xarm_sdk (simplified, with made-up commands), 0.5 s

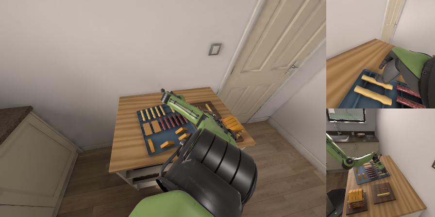R 400 -644 61, 24 -33 -91, -52 -84 17, 12, tips 15 27 124, 15 66 125, 7 43 74, -10 40 66. Base. Head -52 46. Camera 99 -64 659, 43 -55 -72, -79 -61 0
arm.set_servo_cartesian([400.5, -643.6, 60.8, 169.7, -21.7, -28.0])
arm.set_gripper_position(108)
arm.move_thumb(15.2, 27.4, 124.2)
arm.move_index(15.5, 66.2, 125.4)
arm.move_middle(6.6, 43.1, 74.0)
arm.move_ring(-9.9, 40.2, 66.1)
base.move(0.0, 0.0, 0.0)
head.move(-52.1, 46.1)

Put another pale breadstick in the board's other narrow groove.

arm.set_servo_cartesian([409.1, -634.2, 59.3, 171.9, -26.1, -28.7])
arm.set_gripper_position(112)
arm.move_thumb(15.4, 27.4, 124.2)
arm.move_index(15.3, 65.6, 125.4)
arm.move_middle(6.5, 43.2, 74.2)
arm.move_ring(-9.9, 40.2, 66.2)
